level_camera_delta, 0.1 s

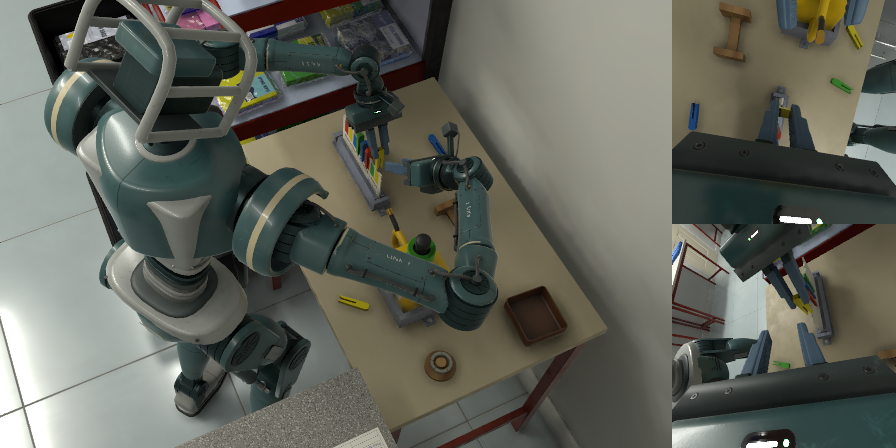R 150 1353 964, -60 59 54, 80 39 46, 36. L 116 1407 1042, 19 90 -39, -90 0 -43, 15. Base. Camera 1596, 1 86 52, 100 -1 0

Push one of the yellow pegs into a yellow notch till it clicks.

L499507501501500501485 B500500500
